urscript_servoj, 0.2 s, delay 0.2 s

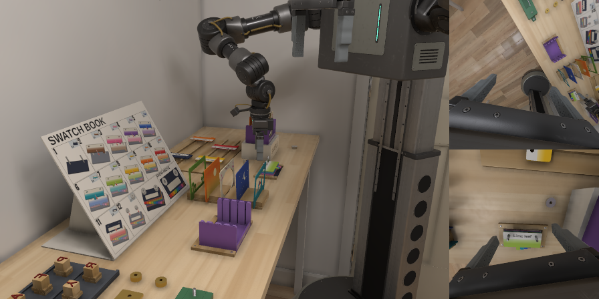R joints 79 26 -119 125 -67 -27 35, 342 -193 70, 0 0 -100, -47 -88 0, 110. L joints 135 32 -133 90 -75 37 138, 551 350 439, 0 0 -100, 0 -100 0, 110. Torso joints 857. Base. Camera 1027 947 494, -42 -86 -30, -90 44 0
servoj([1.3831, 0.4495, -2.0709, 2.1874, -1.1741, -0.4668, 0.6031]) # right
rq_move(1) # right
servoj([2.3495, 0.5651, -2.3255, 1.5624, -1.3083, 0.6382, 2.4034]) # left
rq_move(0) # left
set_torso([0.857])
set_base([0.000, 0.000, 0.0000])

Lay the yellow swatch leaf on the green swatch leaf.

servoj([1.4409, 0.5337, -2.0819, 2.1614, -1.1348, -0.4047, 0.1813]) # right
servoj([2.3491, 0.5653, -2.3250, 1.5635, -1.3079, 0.6373, 2.4047]) # left
set_base([0.000, 0.000, 0.0005])
